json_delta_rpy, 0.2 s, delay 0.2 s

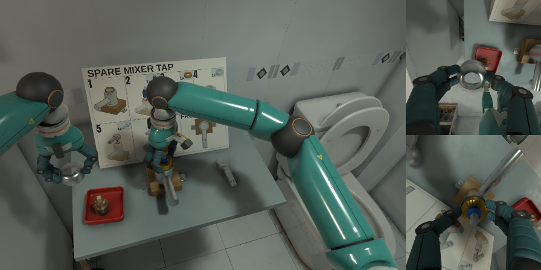R 559 29 950, 0 -1 -100, -64 77 -1, 39, tips 0 -28 145, 12 28 146, -12 29 146. L 534 253 1008, 0 0 -100, -2 -100 0, 45, tips 0 30 145, 12 -32 146, -12 -32 146. Camera 77 139 1583, 63 -28 -73, -32 -94 9

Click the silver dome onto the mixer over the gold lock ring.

{"right": {"position": {"x": -0.2, "y": -0.1, "z": -0.3}, "rotation": {"roll": 0.1, "pitch": -0.4, "yaw": -22.8}, "grip": 0.19, "thumb": {"thumb_x": 0.0, "thumb_y": -2.2, "thumb_z": 1.7}, "middle": {"middle_x": 0.0, "middle_y": 0.7, "middle_z": 0.9}}, "left": {"grip": 0.24}}
